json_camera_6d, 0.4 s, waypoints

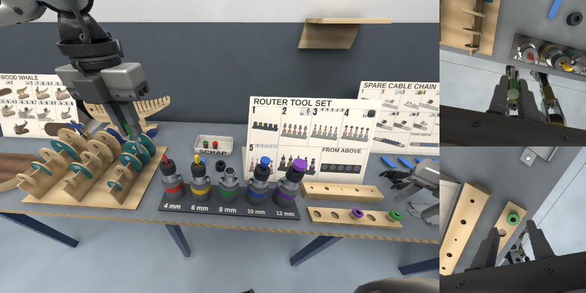R 505 154 382, 0 75 67, 64 51 -58, 42. L -187 -36 307, 0 75 66, 100 4 -4, 15. Base. Camera 463, 0 -75 -66
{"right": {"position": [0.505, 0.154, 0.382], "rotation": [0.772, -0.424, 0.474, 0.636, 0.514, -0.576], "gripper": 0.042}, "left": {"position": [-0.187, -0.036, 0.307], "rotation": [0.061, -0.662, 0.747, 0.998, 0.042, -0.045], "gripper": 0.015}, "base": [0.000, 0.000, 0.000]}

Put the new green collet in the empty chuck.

{"right": {"position": [0.503, 0.189, 0.412], "rotation": [0.772, -0.423, 0.474, 0.636, 0.514, -0.576], "gripper": 0.042}, "left": {"position": [-0.187, -0.036, 0.307], "rotation": [0.061, -0.662, 0.747, 0.998, 0.042, -0.045], "gripper": 0.000}, "base": [0.000, 0.000, 0.000]}
